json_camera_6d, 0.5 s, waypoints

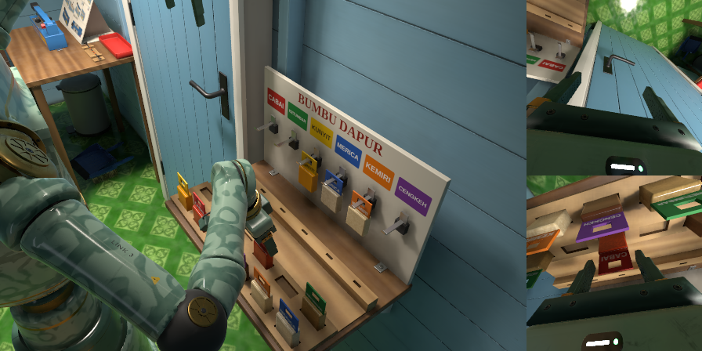R -3 139 904, 25 62 75, -56 -54 63, 71. L -190 -397 991, 7 60 79, -69 -55 47, 110. Base. Camera 780, 0 -77 -64
{"right": {"position": [-0.003, 0.139, 0.904], "rotation": [-0.791, 0.575, -0.207, -0.557, -0.539, 0.632], "gripper": 0.071}, "left": {"position": [-0.190, -0.397, 0.991], "rotation": [-0.719, 0.580, -0.382, -0.691, -0.546, 0.473], "gripper": 0.110}, "base": [0.000, 0.000, 0.000]}

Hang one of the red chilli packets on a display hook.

{"right": {"position": [-0.004, 0.168, 0.927], "rotation": [-0.786, 0.582, -0.210, -0.563, -0.532, 0.633], "gripper": 0.071}, "left": {"position": [-0.190, -0.397, 0.991], "rotation": [-0.719, 0.580, -0.382, -0.691, -0.546, 0.473], "gripper": 0.110}, "base": [0.000, 0.000, 0.000]}
